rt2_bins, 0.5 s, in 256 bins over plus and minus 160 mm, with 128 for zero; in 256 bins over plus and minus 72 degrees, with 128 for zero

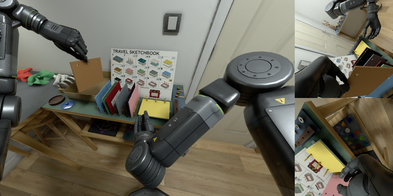R 436 36 907, 98 16 9, 9 0 -100, 12, tips 15 33 124, 21 61 126, 4 60 125, -13 61 122, -27 63 109. L 567 303 1100, 39 -14 -91, 15 99 -9, 0, tips 15 -40 124, 17 -53 125, 6 -45 63, -10 -42 56, -22 -42 51. Base. Head 4 33. Camera 171 8 1260, 73 6 -68, 7 -100 -1

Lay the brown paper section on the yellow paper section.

0 123 145 141 139 106 155 223 128 128 128 128 128 128 128 128 128 128 128 128 128 128 128 102 104 124 97 137 115 255 128 128 128 128 128 128 128 128 128 128 128 128 128 128 128 128 128 128 128 128
